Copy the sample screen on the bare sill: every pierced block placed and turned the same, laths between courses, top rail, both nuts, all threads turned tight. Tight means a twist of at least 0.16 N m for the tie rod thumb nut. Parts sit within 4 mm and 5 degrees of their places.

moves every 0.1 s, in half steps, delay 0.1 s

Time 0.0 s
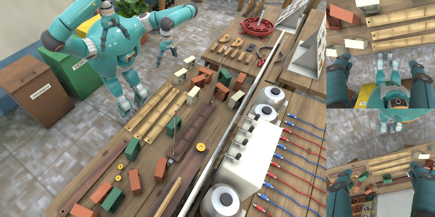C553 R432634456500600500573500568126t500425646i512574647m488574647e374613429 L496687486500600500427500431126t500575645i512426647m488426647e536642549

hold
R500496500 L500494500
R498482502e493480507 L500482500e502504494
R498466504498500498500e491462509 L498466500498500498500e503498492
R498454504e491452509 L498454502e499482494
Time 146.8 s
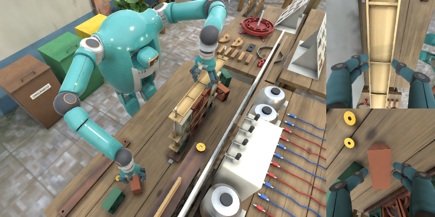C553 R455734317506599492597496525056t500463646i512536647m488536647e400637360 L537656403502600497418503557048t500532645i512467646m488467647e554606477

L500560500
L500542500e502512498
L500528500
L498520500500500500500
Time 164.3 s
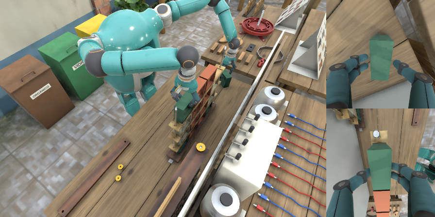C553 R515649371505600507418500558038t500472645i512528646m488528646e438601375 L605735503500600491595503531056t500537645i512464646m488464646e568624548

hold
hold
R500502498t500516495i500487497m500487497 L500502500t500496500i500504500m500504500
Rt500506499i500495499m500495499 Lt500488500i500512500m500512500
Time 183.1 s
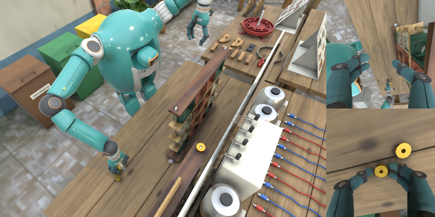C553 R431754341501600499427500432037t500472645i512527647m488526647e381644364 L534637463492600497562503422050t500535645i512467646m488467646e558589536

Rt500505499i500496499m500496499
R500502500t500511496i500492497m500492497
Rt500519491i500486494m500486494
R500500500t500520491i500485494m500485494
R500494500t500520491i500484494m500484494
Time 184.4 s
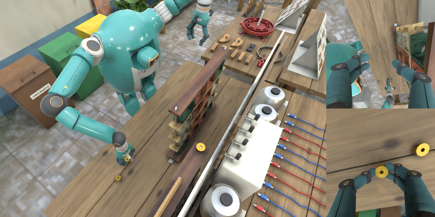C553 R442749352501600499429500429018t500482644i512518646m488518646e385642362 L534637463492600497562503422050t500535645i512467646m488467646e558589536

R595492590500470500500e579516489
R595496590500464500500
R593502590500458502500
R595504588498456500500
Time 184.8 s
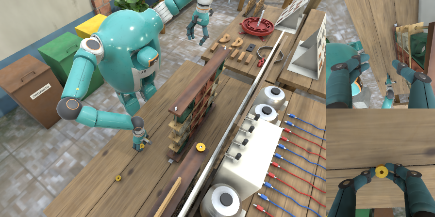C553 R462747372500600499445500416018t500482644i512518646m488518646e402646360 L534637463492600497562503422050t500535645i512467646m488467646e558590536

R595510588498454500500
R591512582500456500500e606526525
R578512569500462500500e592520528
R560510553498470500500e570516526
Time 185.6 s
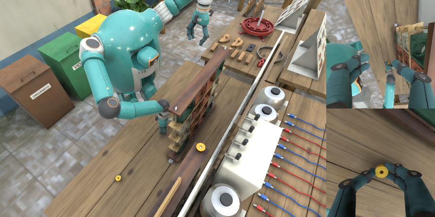C553 R491751398500600498491498400018t500482644i512518646m488518646e435655368 L535637463492600497562503422050t500535645i512467646m488467646e558589536

R500500500500500500500
hold
R500502500
R498508500
R498514500
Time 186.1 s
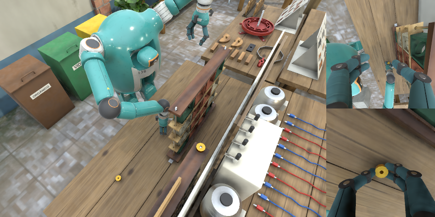C553 R491752398501600497491497400018t500482644i512518646m488518646e435656368 L534637463492600497562503422050t500535645i512467646m488467646e558589536

R500516500
R500514498
R500510500
R500506500
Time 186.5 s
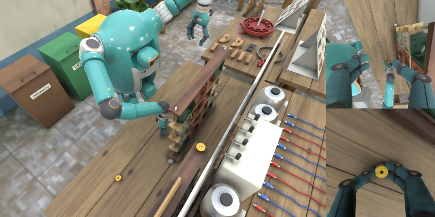C553 R491755398501600497491498400018t500482644i512518646m488518646e435658368 L534637463492600497562503422050t500535645i512467646m488467646e558589536

hold
hold
Rt500515495i500488496m500487496 L495514490500516500500t500496500i500504500m500504500
Rt500505499i500496499m500496499 L488532479500534500500
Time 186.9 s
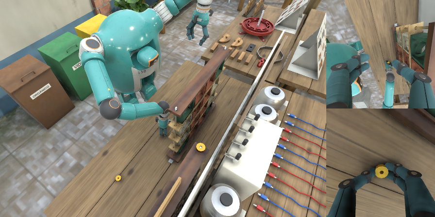C553 R491755398501600497491497400018t500482644i512518646m488518646e435658369 L534637463492600497562503421050t500535645i512467646m488467646e558589536

R500502500t500499500i500501500m500501500 L479552466500556498500i500504500m500504500
R500498500t500498500i500502500m500502500 L474570456500574498500i500501500m500501500
R500488500t500497500i500503500m500503500 L466588447500590498500t500492499i500506499m500506499e513514415
R498476500t500496500i500503500m500503500 L461598441498602498500t500498500i500501500m500501500e512524401
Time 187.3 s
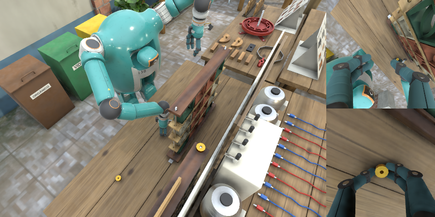C553 R491755398501600497491498400023t500480645i512520646m488520646e435658369 L530650455493600502520503402043t500531645i512471646m488470646e561591526

R493470493500502500500i500503500m500503500 L457604438496610498500t500493499i500506499m500506499e509536392
R481472486502506500500i500503500m500503500 L455606436498610500500t500502501i500499501m500499501e505548388
R470460475502514500500t500498500 L457602436496610500500e497554391
R455450466500522500500t500498500 L457604436496610500500i500497501e493564397
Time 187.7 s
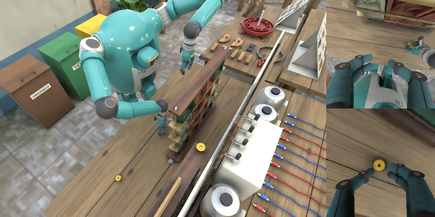C553 R488748396501600498488498401030t500477645i512523646m488523646e432654366 L521672441497600505444503417035t500526645i512474646m488474646e562598503

R442438455500530500500i500501500m500501500 L459604438496610500500e486570402
R430426448502536500500t500498500 L457602438496610500500e479570410
R422426447502538500500t500499501 L457604440496610502500e473574415
R424424445502538500500 L459604438496610502500e468574423
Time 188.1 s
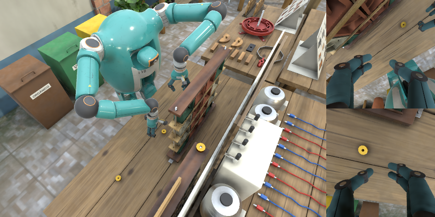C553 R475734386501600498465499406033t500475645i512524646m488524646e417644361 L511695428501600504401502485039t500529646i512472647m488472647e559613481

R424424445502536500500 L461604439496610502500
R422426445502534500500 L459604438496610502500
R422426443502530500500 L457604436496608502500
R422428445502526502500 L457606436498606502500
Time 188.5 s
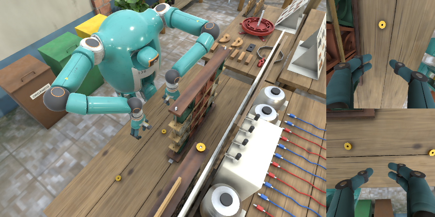C553 R458718375502600499442500419033t500474646i512524646m488524646e394631361 L502717414502600501422500562039t500529646i512472647m488472647e551630465

R428432450500522502500 L459606438498604502500
R436440454500518500500 L463600441498596502500
R453456466502516500500 L470582451498580502500
R468472477502512502500 L477562462498560500500
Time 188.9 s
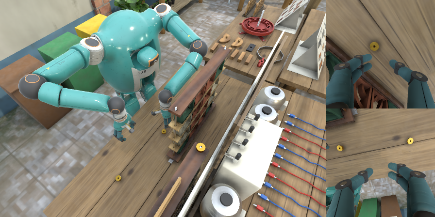C553 R444704364502600499430501429033t500474646i512525646m488525646e374621367 L493739401501600501484500599039t500529646i512472647m488472647e538647455

R485486489500506502500 L488542475498538500500
L495528488498520500500
L500514496
L500504498
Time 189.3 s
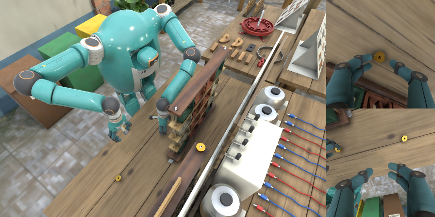C553 R441701362501600500427501432033t500474646i512525646m488525646e370619370 L490748397500600500509500600039t500529646i512472647m488472647e530655451

hold
L500498500500500500500
L500502500
L500510498
L500520498
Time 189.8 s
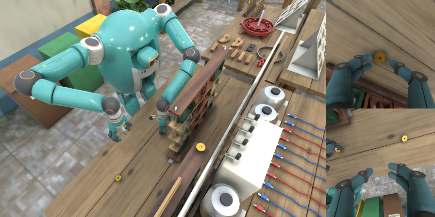C553 R441702362501600500427500432033t500474646i512525646m488525646e370619370 L490748397501600500509500600039t500529646i512472647m488472647e529655451

L500524498
L500524500
L500520500
L500516500
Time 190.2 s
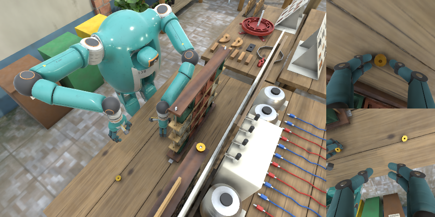C553 R441702362501600500427500432033t500474646i512525646m488525646e370619370 L490752397501600500509500600039t500529646i512472647m488472647e527659451

hold
hold
hold
R495518486t500497500i500503500m500503500 L500500500t500491500i500509500m500509500
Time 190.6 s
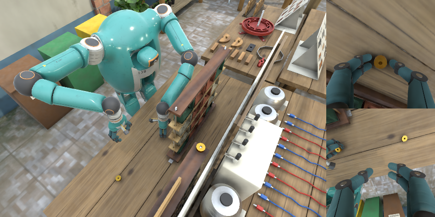C553 R441702362501600500427500432033t500474646i512525646m488525646e370619370 L490754396501600500509500600039t500529646i512472647m488472647e527660452

R491538467 L500502500t500488500i500512500m500512500
R482564448i500503500m500503500e513516491 L500504500t500489500i500512500m500512500
R478582432 L500504500t500494498i500505498m500505498
R474594424 Lt500489495i500508497m500508497
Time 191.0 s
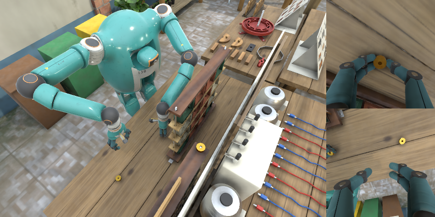C553 R438712354501600500427501432039t500472646i512527646m488527646e371621369 L490755396501600500509500600021t500520646i512481647m488481647e527660452

R474600422 Lt500483492i500512495m500512495
R475600420 L500500500t500482492i500513495m500513495
R474600422 L500494500t500482491i500515494m500515494
R478588430 L500482500500498500500t500480492i500517494m500516494
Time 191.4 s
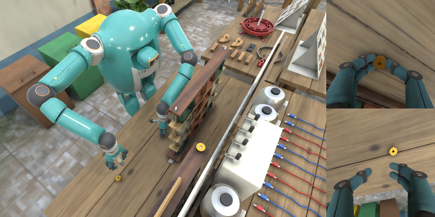C553 R433733336501600500427501432039t500471646i512528646m488528647e377631365 L490755397501600500509500600019t500518644i512481646m488482646e526660452

R483572444 L502472502500494500500
R489550463 L505464508500480500500t500481492m500516494
R494532481 L509458517500464500500
R499514492 L512440525500442500500
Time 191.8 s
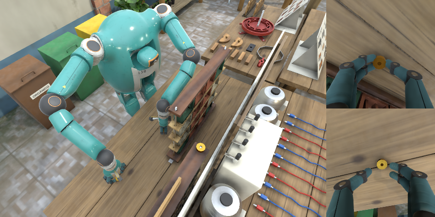C553 R430747326501600500427501432039t500471646i512528646m488528647e383642363 L491749398501600500498500600018t500517644i512482646m488482646e529657452

L517424532500424500500
L521408538500410500500e554430523
L524402544502400502500e554424529
L526396544502394502500e551424536
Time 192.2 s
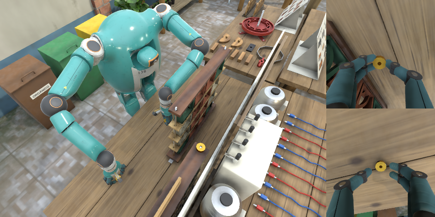C553 R430748325501600499427500432039t500471646i512528646m488528647e384643363 L495731405501600499443501582018t500517644i512482646m488482646e539645456

L526396544502394500500
L528396545502396500500
L531396543502394500500
L531396541502394500500
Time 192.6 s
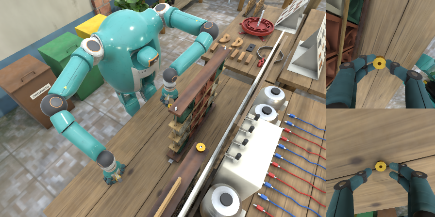C553 R430748325501600499427500432039t500471646i512528646m488528647e384643363 L501709415500600499402501519018t500517644i512482646m488482646e550629464

L531398541502394500500e528424555
L535396541500394500500e523422560
L537394541500394500500e521424566
L541394540502394500500e514428569
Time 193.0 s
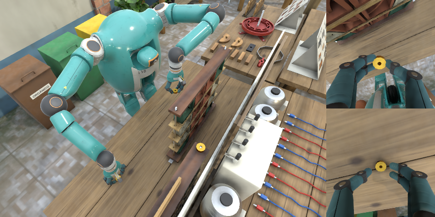C553 R430748325501600499427500432039t500471646i512528646m488528647e384643363 L507689423500600499412500453018t500517644i512482646m488482646e556613477

L545396538502394500500e510432573
L549396534502396500500e504436575
L553400533502396500500e500442574
L560402531500396500500e496448574
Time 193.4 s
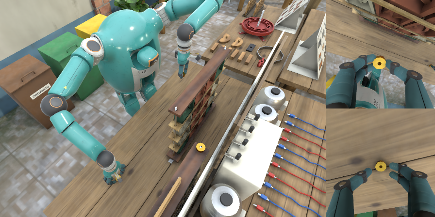C553 R430748325501600499427500432039t500471646i512528646m488528647e384643363 L518664432500600499480499402018t500517644i512482646m488482646e559598493

L564408529500396500500e496458570
L570416528502396500500e495466564
R500500500 L576422524502394500500e493474554
L582432523500394500500e492478549
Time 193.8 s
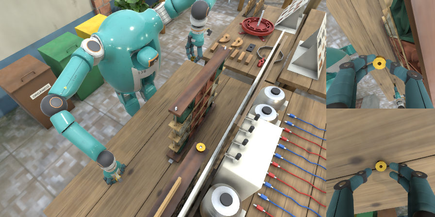C553 R430748325501600499427500432039t500471646i512528646m488528647e384643363 L532645439500600500554500416018t500517644i512482646m488482646e558589508

L588446524500396500500e494486542
L593458520502396498500e495490532
L597470518502396498500e498496520
L597480516500400500500e499496516
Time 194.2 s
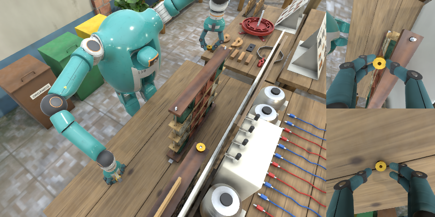C553 R430748325501600499427500432039t500471646i512528646m488528647e384643363 L551634443500600500598500479018t500517644i512482646m488482646e557585517

L591486516500406498500
L575494512500424498500
L557496509500442498500
L534506505500464500500
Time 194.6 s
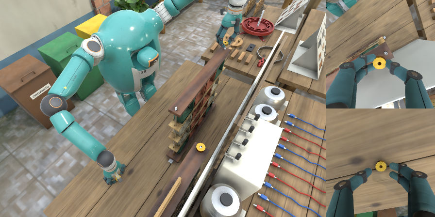C553 R430748325501600499427500432039t500471646i512528646m488528647e383643363 L567631446500600499593501536018t500517644i512482646m488482646e557585520

L516512501500484500500
L504506498500494498500
L500502500
hold
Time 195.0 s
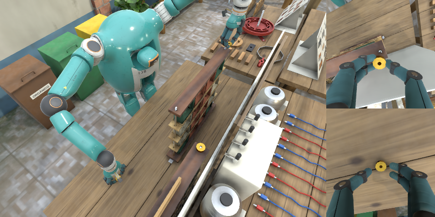C553 R430748325501600499427500432039t500471646i512528646m488528647e383643363 L572632447500600499585500552018t500517644i512482646m488482646e557586520

hold
R500510500 L495502508
R502520500 L491506515
R502526502 L491508515
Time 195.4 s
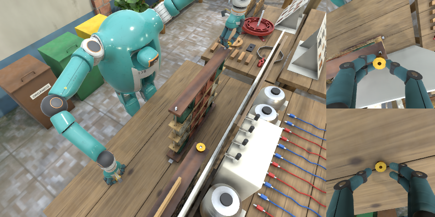C553 R430749325501600499427500432039t500471646i512528646m488528647e384644363 L572633448500600500585500552018t500517644i512482646m488482646e557586521

R500526502 L493508513
R498522500 L497510508
R500514500 L500510502
L500510500
